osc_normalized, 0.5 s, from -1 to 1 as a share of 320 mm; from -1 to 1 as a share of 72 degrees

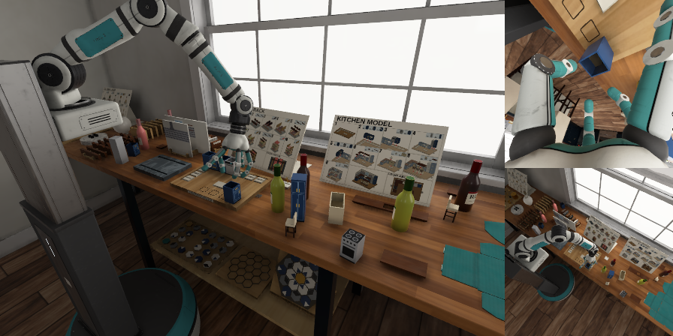R 362 -415 143, -36 0 -93, -1 -100 0, 69, tips 0 -43 146, 113 -37 129, 25 34 146, -25 35 146, -112 -36 130. Base. Camera -323 -1030 614, 71 54 -45, 58 -81 -6

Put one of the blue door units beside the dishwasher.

[-0.001, 0.006, -0.157, 0.000, 0.000, 0.000, 0.13, 0.000, 0.000, 0.000, 0.000, 0.000, 0.000, 0.000, 0.000, 0.000, 0.003, 0.000, 0.000, 0.004, -0.001, 0.004, 0.000, 0.000, 0.000]
